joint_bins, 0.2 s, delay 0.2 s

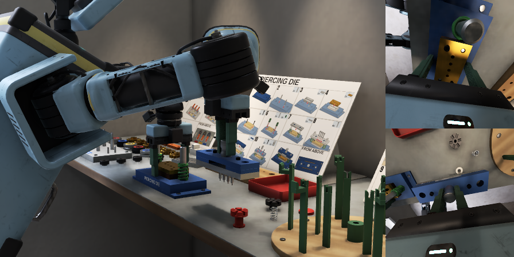R joints 146 54 -100 121 106 -91 61, 436 -237 143, 1 0 -100, 8 -100 0, 24. L joints 122 21 -90 113 -91 89 6, 418 32 43, 0 -1 -100, 100 7 0, 75. Torso joints 324. Base. Camera -185 -1345 384, 43 89 -15, 90 -44 0

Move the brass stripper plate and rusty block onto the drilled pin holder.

128 128 128 128 128 128 128 1 128 128 128 128 129 129 128 107 128 128 128 128
